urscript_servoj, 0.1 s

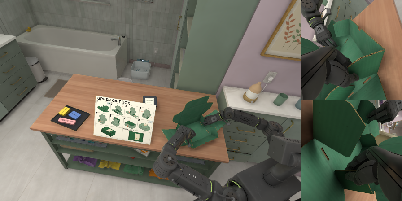R joints 75 48 -78 96 95 -48 -65, 577 -122 43, 50 5 -86, -10 99 0, 0, tips 13 36 104, 20 45 105, 6 45 105, -9 36 47, -18 35 42. L joints 111 48 -117 112 108 -36 -37, 491 100 68, 23 2 -97, -8 100 0, 0, tips 12 -32 104, 20 -41 105, 5 -42 105, -9 -35 48, -18 -34 44. Torso joints 609. Base. Camera 9 671 1074, 64 -32 -70, -38 -92 8
servoj([1.3075, 0.8384, -1.3564, 1.6818, 1.6561, -0.8310, -1.1314]) # right
rq_move(255) # right
set_thumb([0.013, 0.036, 0.104]) # right
set_index([0.020, 0.045, 0.105]) # right
set_middle([0.006, 0.045, 0.105]) # right
set_ring([-0.009, 0.036, 0.047]) # right
set_little([-0.018, 0.035, 0.042]) # right
servoj([1.9301, 0.8414, -2.0451, 1.9475, 1.8926, -0.6313, -0.6391]) # left
rq_move(255) # left
set_thumb([0.012, -0.032, 0.104]) # left
set_index([0.020, -0.041, 0.105]) # left
set_middle([0.005, -0.042, 0.105]) # left
set_ring([-0.009, -0.035, 0.048]) # left
set_little([-0.018, -0.034, 0.044]) # left
set_torso([0.609])
set_base([0.000, 0.000, 0.0000])

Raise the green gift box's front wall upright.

servoj([1.3028, 0.8306, -1.3603, 1.6675, 1.6594, -0.8337, -1.1397]) # right
set_thumb([0.021, 0.069, 0.084]) # right
set_index([0.015, 0.028, 0.096]) # right
set_middle([0.004, 0.032, 0.097]) # right
set_ring([-0.009, 0.035, 0.047]) # right
servoj([1.9222, 0.8286, -2.0597, 1.9253, 1.9095, -0.6195, -0.6634]) # left
set_thumb([0.018, -0.067, 0.083]) # left
set_index([0.013, -0.021, 0.094]) # left
set_middle([0.004, -0.026, 0.095]) # left
set_ring([-0.008, -0.034, 0.048]) # left
